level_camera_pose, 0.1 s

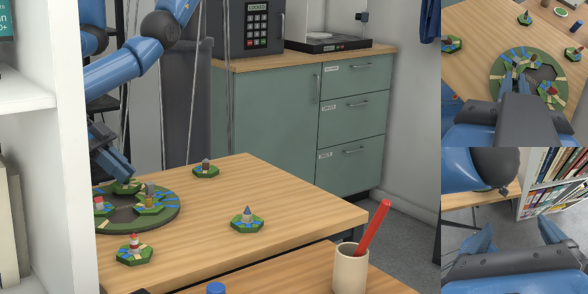R -422 357 1254, 21 78 -59, -87 -12 -47, 94. L -198 441 1102, 73 60 -32, -40 0 -92, 15. Base. Camera 498, 0 33 94, 100 -1 0
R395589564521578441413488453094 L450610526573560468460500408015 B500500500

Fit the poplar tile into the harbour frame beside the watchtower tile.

L450611526573561468460500408000
